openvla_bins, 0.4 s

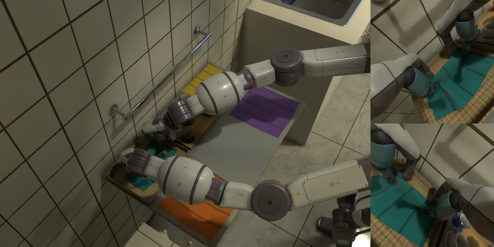R -128 87 1536, 3 63 78, -95 -23 22, 0, tips 22 50 152, 30 69 154, 6 69 154. L -203 195 1452, 3 62 78, 63 59 -50, 0, tips 22 -50 152, 30 -71 154, 6 -70 154. Base. Camera 1278, -2 -63 -78

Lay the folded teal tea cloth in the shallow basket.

127 127 129 128 128 128 0 128 128 128 128 128 128 128 128 128 127 127 128 128 128 128 0 128 128 128 128 128 128 128 128 128 128 128 128
